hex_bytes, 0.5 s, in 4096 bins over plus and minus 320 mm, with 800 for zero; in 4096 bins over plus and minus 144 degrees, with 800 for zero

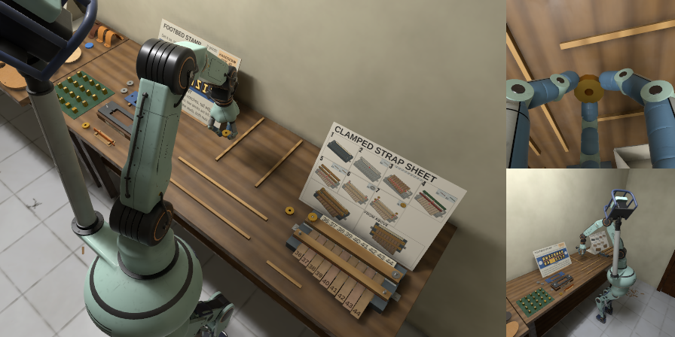R -92 1003 940, 0 100 2, 99 -1 16, 23, tips 0 -21 146, 17 8 146, -17 9 146. Base. Camera 1954, 0 79 61, 100 0 0

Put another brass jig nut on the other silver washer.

54F9EE81F8007FE636EFD800800800800800800800800800800800800
